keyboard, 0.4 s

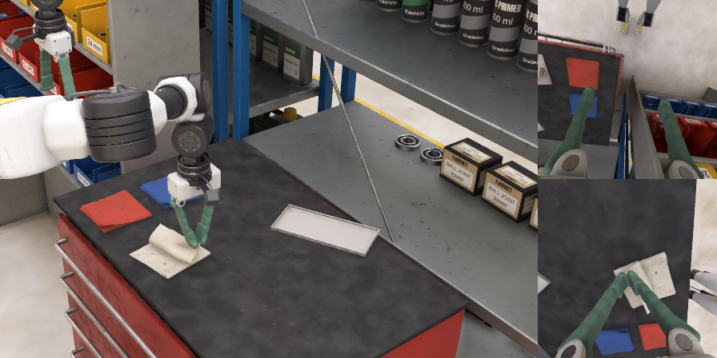R -129 993 1356, -1 100 0, -82 0 -58, 1. L -452 816 1645, 0 100 0, -60 0 80, 124. Camera 1043, 1 53 85, 100 -2 0

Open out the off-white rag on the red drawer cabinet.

R> d62 f8 w44 x1
